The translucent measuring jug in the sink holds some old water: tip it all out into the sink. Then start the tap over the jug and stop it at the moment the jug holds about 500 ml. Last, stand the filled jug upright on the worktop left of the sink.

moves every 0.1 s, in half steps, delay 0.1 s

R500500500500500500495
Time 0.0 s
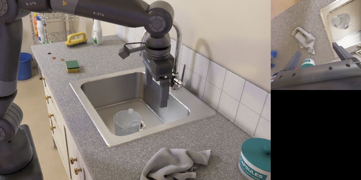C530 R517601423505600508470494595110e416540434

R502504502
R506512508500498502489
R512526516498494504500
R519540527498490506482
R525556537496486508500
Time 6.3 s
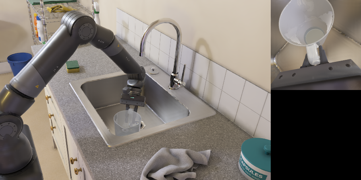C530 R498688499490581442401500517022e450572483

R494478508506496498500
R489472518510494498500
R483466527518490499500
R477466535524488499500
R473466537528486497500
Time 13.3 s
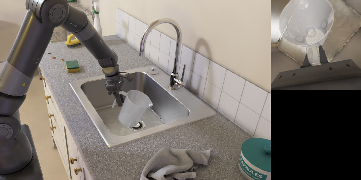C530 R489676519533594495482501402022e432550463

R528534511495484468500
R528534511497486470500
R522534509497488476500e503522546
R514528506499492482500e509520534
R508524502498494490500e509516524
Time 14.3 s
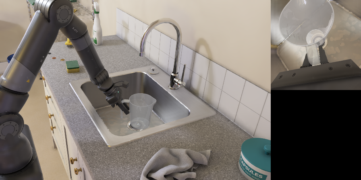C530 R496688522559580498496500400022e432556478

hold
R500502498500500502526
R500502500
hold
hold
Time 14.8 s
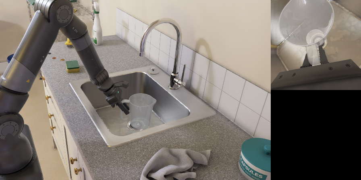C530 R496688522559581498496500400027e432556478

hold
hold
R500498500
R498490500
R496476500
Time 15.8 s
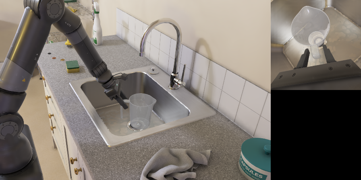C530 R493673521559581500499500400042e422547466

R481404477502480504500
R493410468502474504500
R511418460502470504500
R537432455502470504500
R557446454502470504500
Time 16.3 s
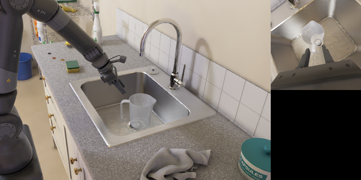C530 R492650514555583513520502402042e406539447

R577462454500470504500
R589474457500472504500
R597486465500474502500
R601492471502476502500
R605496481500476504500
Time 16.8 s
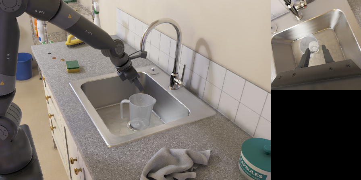C530 R513642503547584526543503410042e416540441

R606496491500474504500
R602494511500472502500
R597492525502472502500
R587488545500472504500
R578484558500472504495
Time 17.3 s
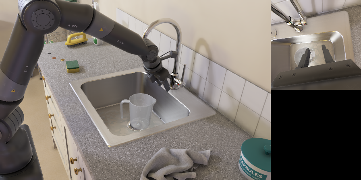C530 R539640505537586536563505422042e442551436

R564480574500474502500
R556482576500478502490
R546484573500484502500
R544488563500490500500
R537490549
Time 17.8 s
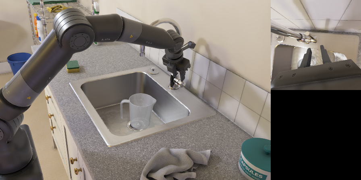C530 R553636522527587541576507435032e457562441

R531496539
R521496525
R514500516
R506498508
hold
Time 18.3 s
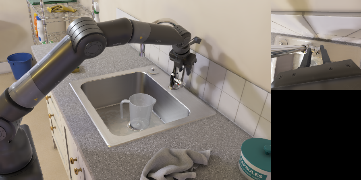C530 R560635531527587542577507437032e464570449

hold
R500500498500498500468
hold
hold
hold
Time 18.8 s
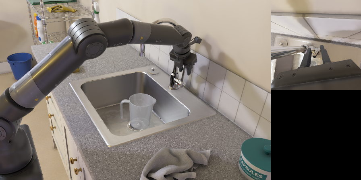C530 R560635531527587542578507437032e464570448

hold
hold
hold
R500498500
hold
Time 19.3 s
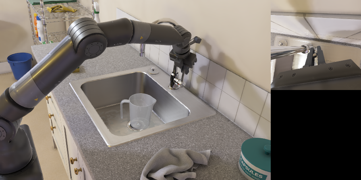C530 R560635531527587542578506437011e464570449

hold
hold
R494498496500502496500e492490488
R486498490500502490500
R478500485498502486500
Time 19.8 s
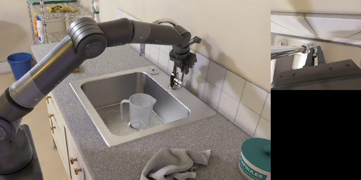C530 R560635531528586542578505437011e464569448

R475502483494502488500
R475506483492504488500
R473508481492504488500
R473510481492504488500
R473512481492506490500
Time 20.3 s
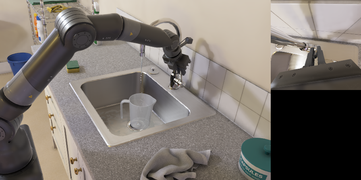C530 R555636528543580542575494434012e453559445

R475516481492508492500
R475516483494510492500
R477518483494510494500
R478518485494508494500
R482516487494506498500
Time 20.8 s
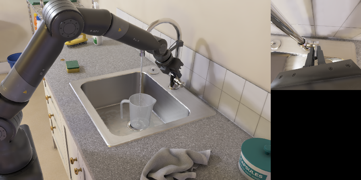C530 R552638525553575539570487430012e447555447

hold
hold
hold
hold
hold
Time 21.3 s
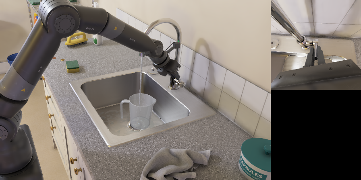C530 R550639524555574537568485428011e444554449

hold
hold
hold
hold
hold
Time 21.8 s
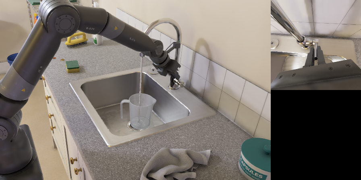C530 R550639524555574537568485428011e444554449

hold
hold
hold
hold
hold
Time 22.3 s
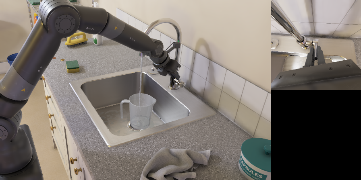C530 R550639524555575537568485428011e444554449

hold
hold
hold
hold
hold
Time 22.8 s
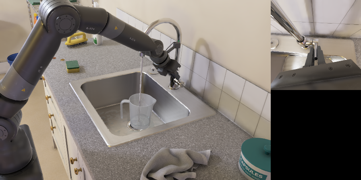C530 R550639524555575537568485428011e444554449

hold
hold
hold
hold
hold
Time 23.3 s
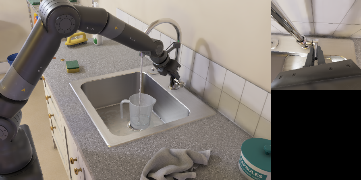C530 R550639524555575537568485428011e444554449

hold
hold
hold
hold
hold
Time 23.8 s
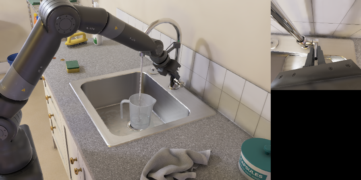C530 R550639524555575537568485428011e444554449

hold
hold
hold
hold
hold
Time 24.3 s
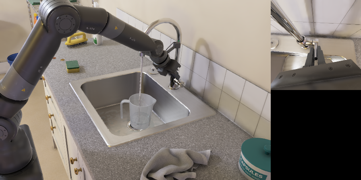C530 R550639524555575537568485428011e444554449

hold
hold
hold
hold
hold
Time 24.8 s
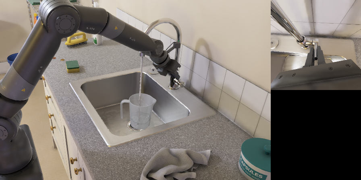C530 R550639524555575537568485428011e444554449

hold
hold
hold
hold
hold
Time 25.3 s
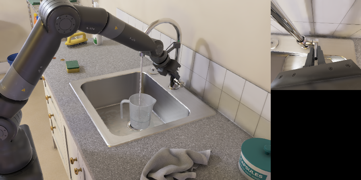C530 R550639524555575537568485428011e444554449

hold
hold
hold
hold
hold
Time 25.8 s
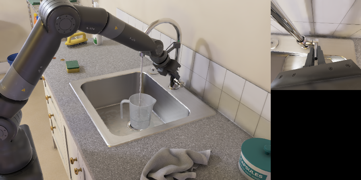C530 R550639524555575537568485428011e444554449

hold
hold
hold
hold
hold
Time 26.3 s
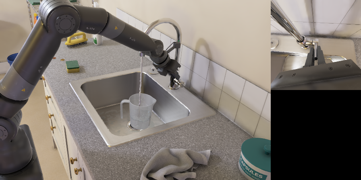C530 R550639524555575537568485428011e444554449

hold
R496504498498500502500
R498500500498498504500
R504496502496496508500
R510490506496492512500
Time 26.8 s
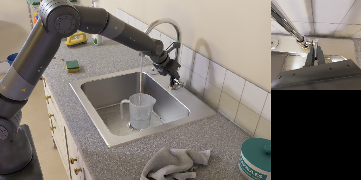C530 R550639524555575537568485428011e444554449

R516486510500490514500
R522482515504488514500
R525482519508486514500
R527486519508488514500
R525488517510490516500
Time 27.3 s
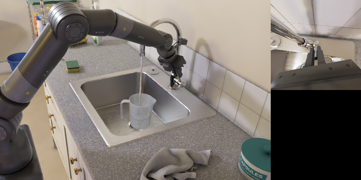C530 R554636527542583536574491433012e454560447

R527492517511492518500
R527494517511494518500
R527496517511494518500
R526498515512496516500
R520500511512498514500
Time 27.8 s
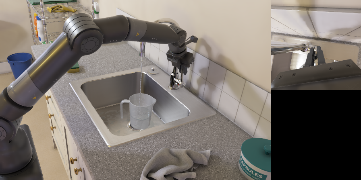C530 R559635531529588538577503436012e464570449

R514502506
R508502502508500506500
hold
hold
hold
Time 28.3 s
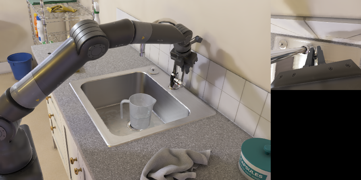C530 R561635532525588540577506437012e465572450

R500500500500500500500
hold
hold
hold
R500500500502500502531
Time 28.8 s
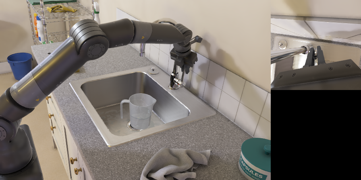C530 R561635532526588540577506437011e465571450

hold
hold
hold
hold
R500500500500500500500
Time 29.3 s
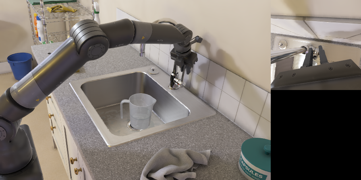C530 R561635532526588540577506437026e465572450

R500500500
hold
hold
R496500494502500502500
R490502486506500504500
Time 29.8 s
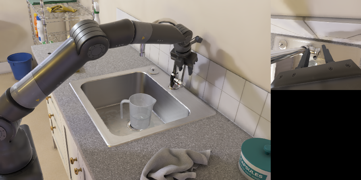C530 R561635532526588540577506437042e465571449

R477504469506500504503
R463508455502502502506
R444508442500508500500
R430514432498516498500
R420516428498522498500
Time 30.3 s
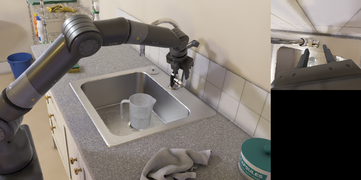C530 R552637521526587541574510434048e455560439

R416520431498526500500
R412524439496528500500
R408528447496530500500
R403530459496530500500
R403534469496530500500
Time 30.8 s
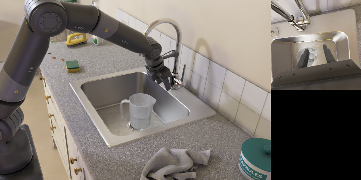C530 R530643505536588532556507417048e431545438

R400538487496530500500
R402542499496532500500
R407544515494534500500
R415544529494534500500
R425544546496534500500
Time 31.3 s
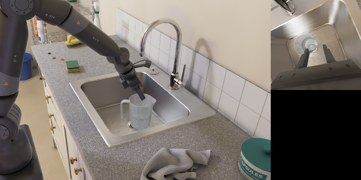C530 R505654504544588518531504405048e415541449

R434544560496536500500e498510558
R446540566496536500500e512516562
R460532565496532500500
R472524551498524500500
R483516537498516500500
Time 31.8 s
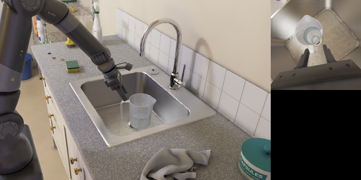C530 R491664519547588501502500400048e416544463

R491508518
R496502508500504500500
R498500500
hold
hold
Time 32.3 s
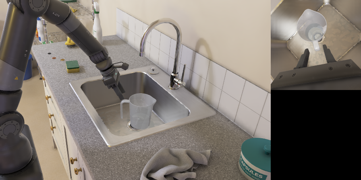C530 R489665522547588498496500400048e416545466

R502506500
R506518500
R512538498
R516556498500500500494
R518566499
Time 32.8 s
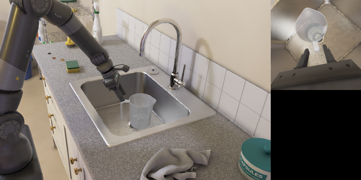C530 R491671522547588498496500400048e420548470

R518568499500498500492
R516558498
R514546498
R510532498
R506522500
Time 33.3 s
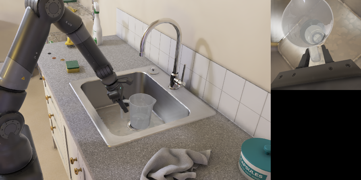C530 R495685522547588498497500400040e425554479

R502510500
hold
R500500500
R500500500500500500460
hold
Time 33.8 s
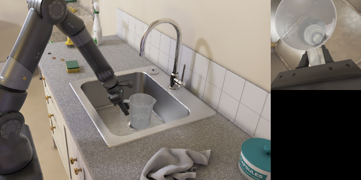C530 R495688522547588498497500400040e426555481

hold
hold
hold
hold
hold
